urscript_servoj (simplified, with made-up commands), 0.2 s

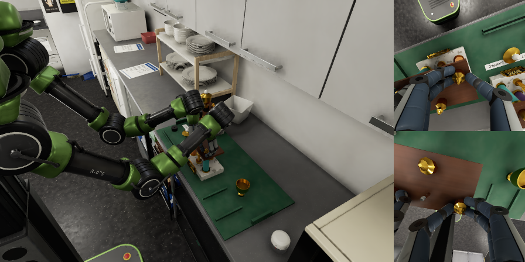R joints -10 33 82 44 -113 101, 617 -60 1159, 0 0 -100, 29 -96 0, 18, tips 0 -18 146, 12 17 147, -12 16 147. L joints -24 31 85 -43 -109 -108, 619 64 1158, 0 0 -100, 42 91 0, 19, tips 0 20 145, 12 -17 146, -12 -16 146. Torso joints 827. Base. Camera 241 -701 1856, 36 70 -62, 89 -46 -1
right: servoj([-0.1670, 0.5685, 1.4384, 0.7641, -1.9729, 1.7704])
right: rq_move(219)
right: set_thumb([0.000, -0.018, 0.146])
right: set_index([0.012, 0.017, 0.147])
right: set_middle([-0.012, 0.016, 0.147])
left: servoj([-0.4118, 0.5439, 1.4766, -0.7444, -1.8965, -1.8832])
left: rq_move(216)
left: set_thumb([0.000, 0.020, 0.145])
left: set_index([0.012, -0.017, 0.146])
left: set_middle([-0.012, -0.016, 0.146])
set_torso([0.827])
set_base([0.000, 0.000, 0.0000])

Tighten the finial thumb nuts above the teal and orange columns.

right: servoj([-0.1669, 0.5645, 1.4459, 0.7610, -1.9574, 1.7946])
right: rq_move(252)
right: set_thumb([0.000, -0.016, 0.146])
right: set_index([0.012, 0.013, 0.146])
right: set_middle([-0.012, 0.012, 0.147])
left: servoj([-0.4102, 0.5391, 1.4860, -0.7387, -1.8815, -1.9088])
left: rq_move(215)
left: set_thumb([0.000, 0.019, 0.145])
left: set_index([0.012, -0.015, 0.146])
set_base([0.000, 0.000, 0.0001])
